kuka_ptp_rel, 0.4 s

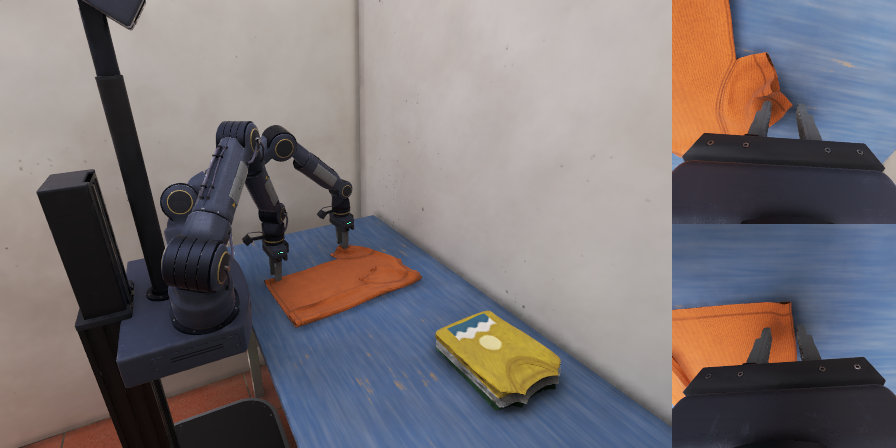R joints -60 71 -12 94 4 33 46, 304 155 32, -5 0 -100, -10 100 0, 35. L joints -8 67 -32 66 13 49 -8, 600 264 29, 0 0 -100, -10 100 0, 35. Torso joints 573. Base. Camera 61 -980 731, 35 84 -42, 92 -40 -4

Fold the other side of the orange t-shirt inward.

R: PTP_REL {A1 -0.07, A2 2.20, A3 -0.07, A4 -0.43, A5 0.04, A6 -2.09, A7 0.30}
L: PTP_REL {A1 0.82, A2 1.76, A3 0.47, A4 -0.79, A5 0.18, A6 -1.13, A7 0.03}
